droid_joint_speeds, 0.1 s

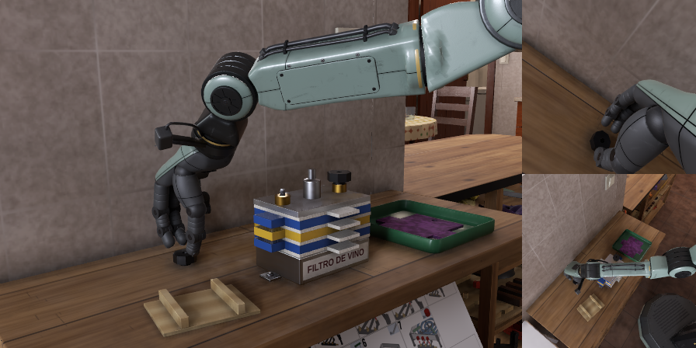R joints -57 38 44 -26 -54 46, 527 577 39, 0 0 -100, 93 36 0, 36, tips 20 30 148, 31 85 150, 8 85 149, -14 48 79. Torso joints 749. Camera -241 657 286, 95 -25 -19, -26 -96 -3

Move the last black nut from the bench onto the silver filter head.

[-0.02, 0.09, -0.31, -0.14, 0.11, 0.32, 0.64, 0.000, 0.000, 0.000, 0.000, 0.000, 0.000, 0.000, 0.000, 0.000, 0.000, 0.000, 0.000, 0.000]
